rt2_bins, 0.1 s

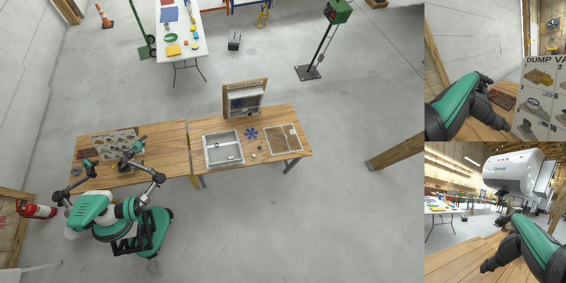R 595 -324 342, 66 -18 -73, 38 -76 53, 96, tips 15 -12 123, 23 106 124, 7 106 125, -10 40 66, -21 39 60. L 596 198 195, 68 3 -73, -47 -75 -47, 71, tips 15 12 123, 15 -104 124, 6 -43 75, -10 -40 66, -21 -39 60. Base. Camera -237 -887 1757, 45 -2 -89, -17 -98 -7

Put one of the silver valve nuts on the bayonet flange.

0 128 128 128 128 128 128 0 128 128 128 128 128 128 128 128 128 128 128 128 128 128 128 133 134 126 129 129 128 111 128 123 127 128 133 128 128 128 128 128 128 128 128 128 128 128 128 128
